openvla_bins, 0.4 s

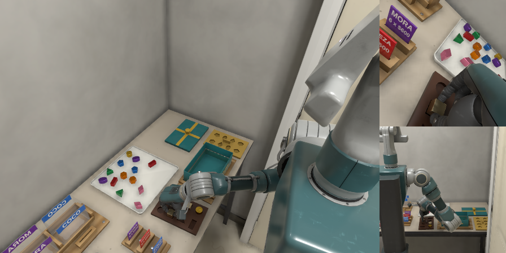R -71 314 879, -3 78 63, -91 -29 31, 10, tips 15 28 125, 16 61 126, 7 44 65, -10 41 59, -22 40 53. Base. Camera 1628, 4 -78 -63

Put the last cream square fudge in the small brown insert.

128 129 129 128 129 129 0 128 128 128 128 128 128 128 128 128 128 128 128 128 128 128 128 128 128
